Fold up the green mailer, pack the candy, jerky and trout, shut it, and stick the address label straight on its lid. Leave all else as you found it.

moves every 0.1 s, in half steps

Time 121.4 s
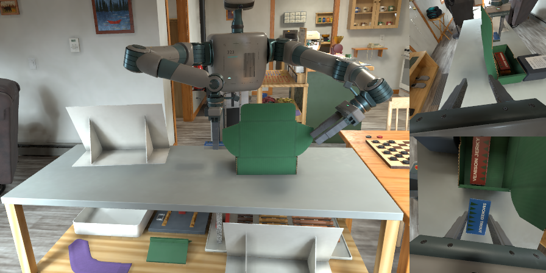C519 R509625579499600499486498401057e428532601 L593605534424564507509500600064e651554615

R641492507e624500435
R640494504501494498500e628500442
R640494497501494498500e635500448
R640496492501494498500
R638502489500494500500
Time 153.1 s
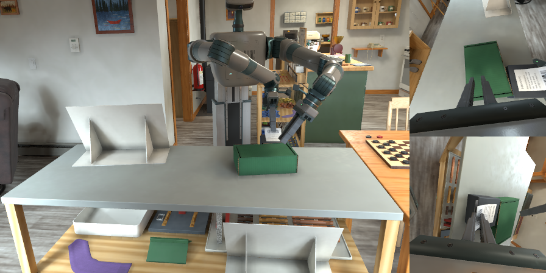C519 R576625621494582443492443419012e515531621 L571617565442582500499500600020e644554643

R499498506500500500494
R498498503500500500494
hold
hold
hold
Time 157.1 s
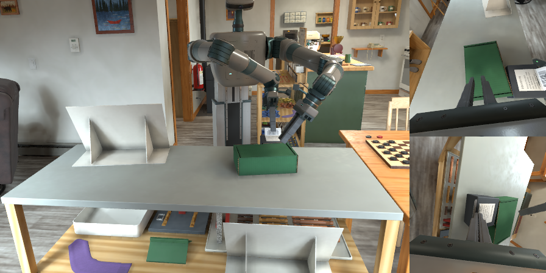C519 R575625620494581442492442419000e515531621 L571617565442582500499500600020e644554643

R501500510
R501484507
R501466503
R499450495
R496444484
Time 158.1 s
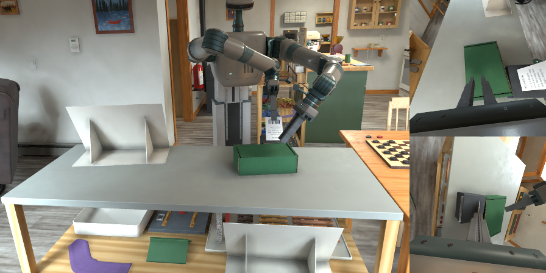C519 R575608615495582443492443418000e508519621 L571617565442582500499500600020e644554643

R455460421499494502500e419468497
R443480394500494500500
R438490382500492500500
R438492379498492499500
R438494379498492499500
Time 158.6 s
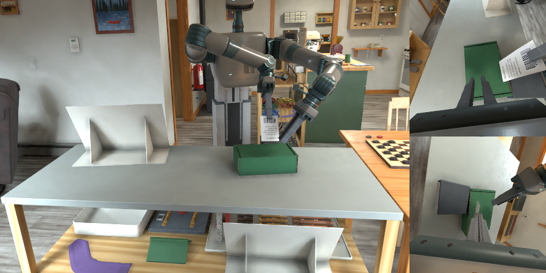C519 R565603595497582443496443418000e490514620 L571617565442582500499500600020e644554643

R438494382498492499500e416506503
R443494387500492500500
R453494409500494500500
R465496436
R480496466498498499500
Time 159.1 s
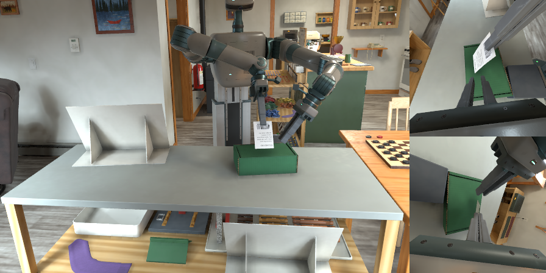C519 R554602573500582443500443418000e475515621 L571617565442582500499500600020e644554643

R492496486498498499500
hold
R499498502
hold
hold
hold
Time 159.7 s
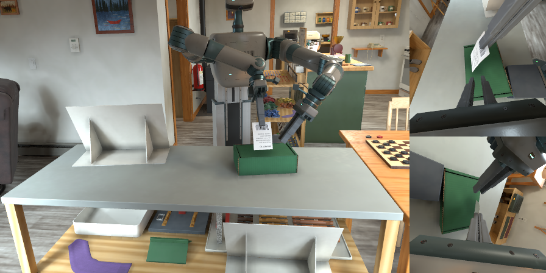C519 R553602571500582443501443418000e474515621 L571617565442582500499500600020e644554643

R501498503
R502498504 L501498503
hold
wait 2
R501512494
R502526488500498500500
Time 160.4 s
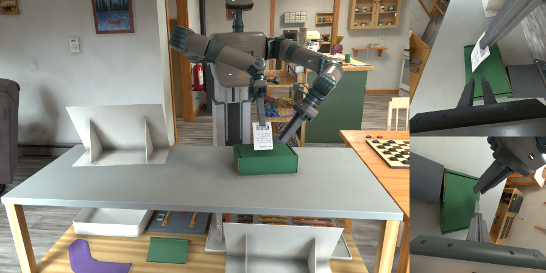C519 R553603571500582443501443418000e474516621 L571617565442582500499500600020e644554643

R503540495
R501544510 L501498503
R500546528
R498548540e507526495 L495498504
R500550541e510530494 L473502503
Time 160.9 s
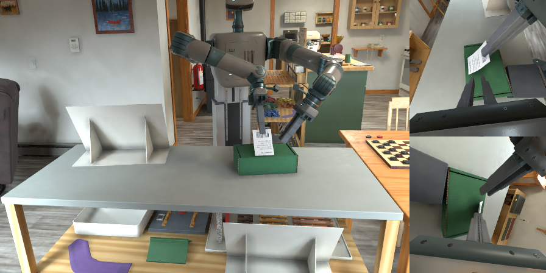C519 R553612573501582443501443418000e475522619 L571617565442582500499500600020e644554643

R499552538 L444510505
R499552530 L412520505500498500500e439508481
R498548520 L396530505
R499542513 L407538505
R500532509 L432542507
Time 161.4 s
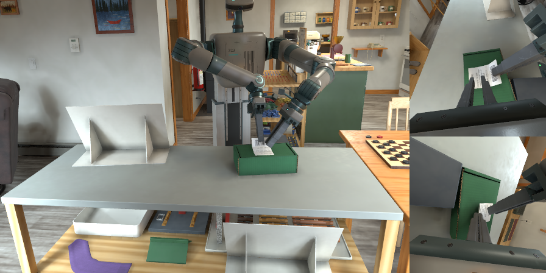C519 R553622579501582443501443418000e477528619 L556621565442582500499499600020e634556641

R501520507 L462538506
R501510505500500500514 L483532506
L495518504
L499510502
hold
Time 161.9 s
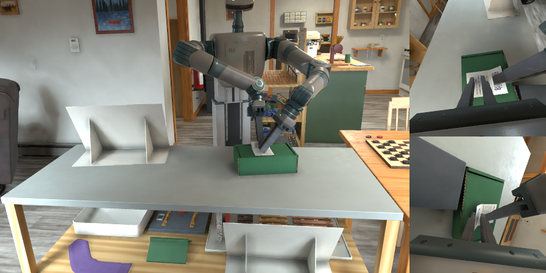C519 R553625579501582443501443418014e477531618 L551626565442582499498500600020e630559640

R499496502
R499478513 L500510504501500498500
R496456528
R480436535505498496500e462452510
R460428535509496492505
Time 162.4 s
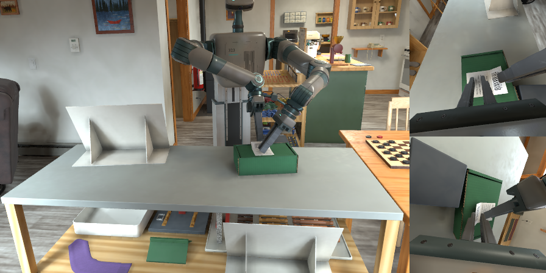C519 R553621582501582443501443418014e475527619 L551626565442582499498500600020e630559640

R431432520516492484500
R407442505523490476503 L498506503
R392450491528488472500e320476565 L499494511
R386452486530486471504 L498480520
R386452486530486471500 L499478543
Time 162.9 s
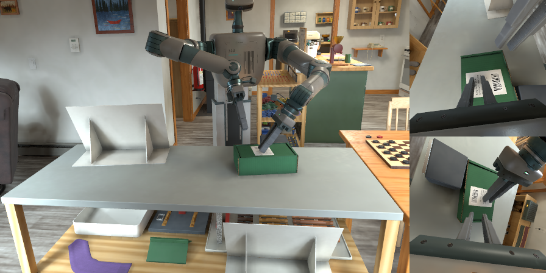C519 R534608584518589457500457410026e444519629 L550626566443582499498500600020e632559640

R387450488529488470503 L501480563
R389450489529488470500 L504494566
R394452488528488472500 L502506557e539502513
R415462488523490476500 L501518535
R440476491514492483500 L500522521
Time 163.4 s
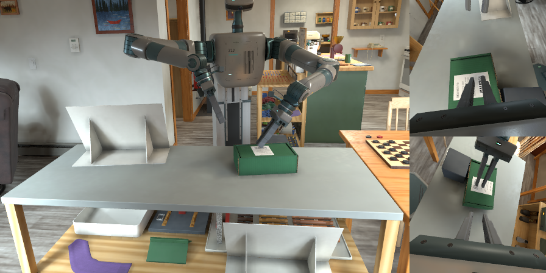C519 R512599581538590478501476403029e419522645 L550625577443582499498500600020e642558643

R470486497508496491500 L501518510
R488492500 L506504506
L513478505
L528450504
L556426502
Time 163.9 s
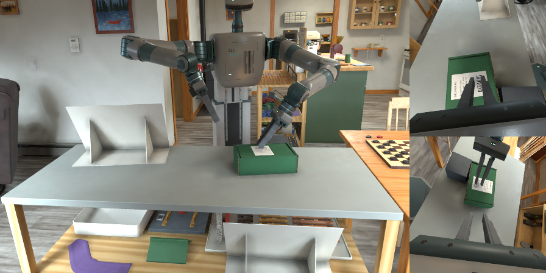C519 R508597580543589482502479402029e416524648 L552624577443582499498500600020e644558644

L588420504
L612426506e571458525
L623430506
L626436505
L627438503
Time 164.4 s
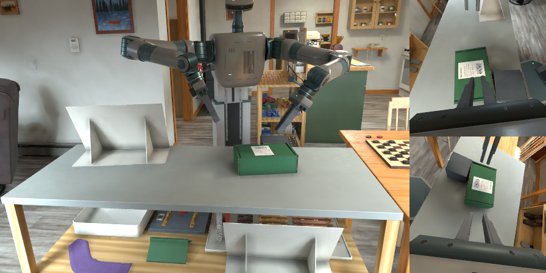C519 R508597580543589482502479402029e415524648 L573609578443582499498500600020e659549650

L629440504
L624440504
L601450505
L571464504
L539480504
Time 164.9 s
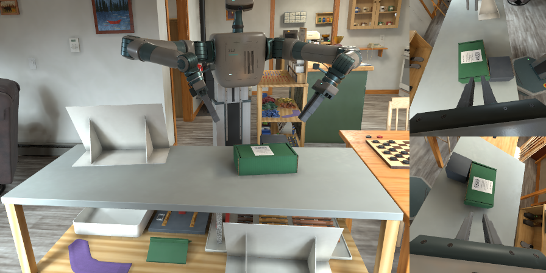C519 R508597580543589481502479402029e415524648 L596599578442582499498500600020e671545656

hold
hold
hold
hold
R501498503500500500540 L501498503500500500540
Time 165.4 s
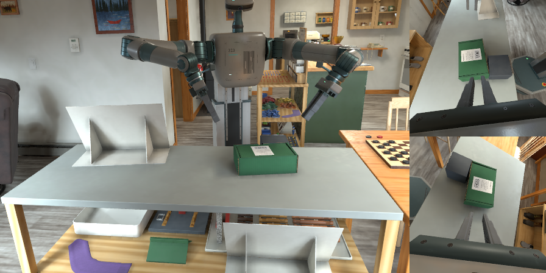C519 R508597580543589482502479402031e415524648 L598598578443582499498500600022e672544657

R501498503500500500540 L501498503500500500540
R501498503500500500540 L501498503500500500540
R501498503500500500540 L501498503500500500540
R501498503500500500540 L501498503500500500540
R501498503500500500519 L501498503500500500528
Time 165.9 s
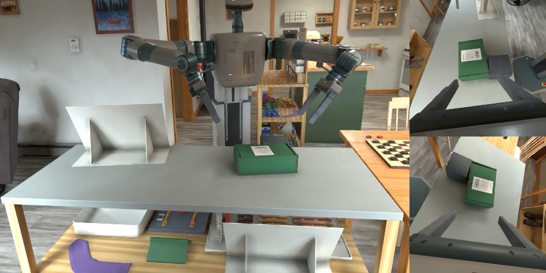C519 R508597580543589482502479402128e415524648 L598598578443582500498499600127e671544657

hold
hold
hold
hold
hold
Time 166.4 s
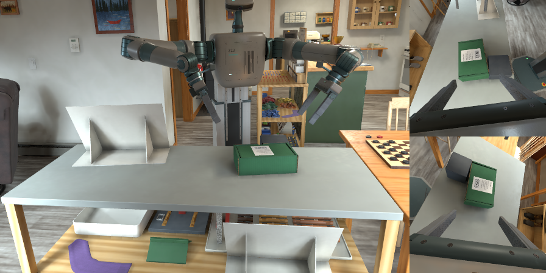C519 R508597580543589482502479402128e415524648 L598598578443582500498499600128e671544657

hold
hold
hold
hold
hold
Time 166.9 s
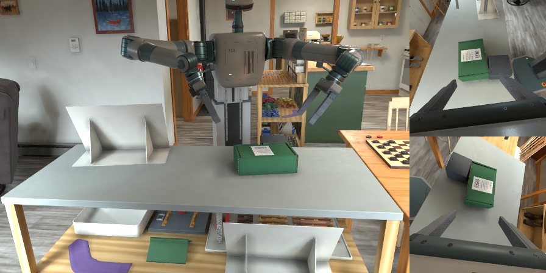C519 R508597580543589482502479402128e415524648 L598598578443582500498499600128e671544657

done
